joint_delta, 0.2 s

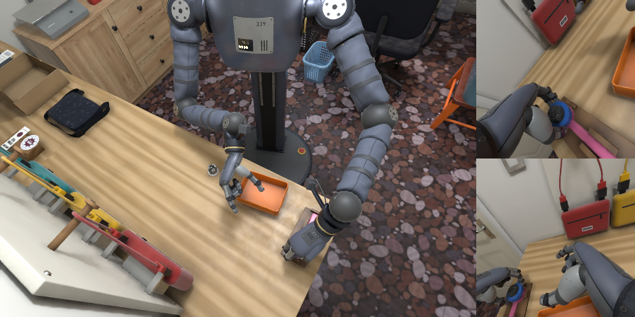R joints 29 8 -52 107 -16 -73 114, 569 61 140, 50 65 -58, 80 -61 0, 57, tips 15 -2 124, 15 96 126, 6 44 74, -10 40 66, -22 39 60. L joints 48 33 -41 70 67 -63 -30, 650 226 43, 0 0 -100, -71 71 0, 47, tips 15 -16 124, 25 -78 125, 6 -78 125, -10 -40 60, -21 -39 55. Torso joints 716. Base. Camera 866 193 871, -49 -22 -84, -23 97 -12

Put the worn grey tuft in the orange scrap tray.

R500500500499500501500501t500500501i500500500m500500500r500500500l500500500 L463507494597294518852485t502477495i498512498m500511498r500499497l500499498 B500500500
